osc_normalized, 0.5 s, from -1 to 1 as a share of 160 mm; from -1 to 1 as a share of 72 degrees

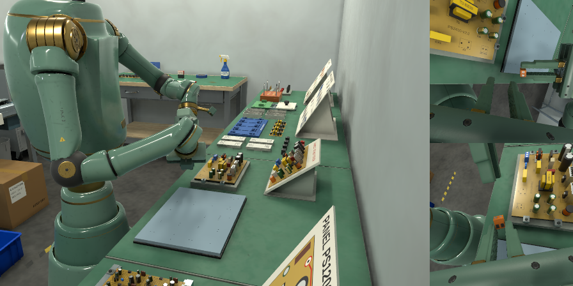R 360 -136 888, 0 70 -71, 100 0 0, 14. L 363 -43 915, -1 -62 -78, -26 -76 60, 24. Base. Camera 386 -1144 1306, 6 94 -32, 100 -6 0

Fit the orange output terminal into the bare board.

[0.000, 0.000, 0.000, 0.000, 0.000, 0.000, 0.83, -0.016, -0.290, -0.017, -0.063, 0.107, 0.124, 0.57, 0.000, 0.000, 0.000]
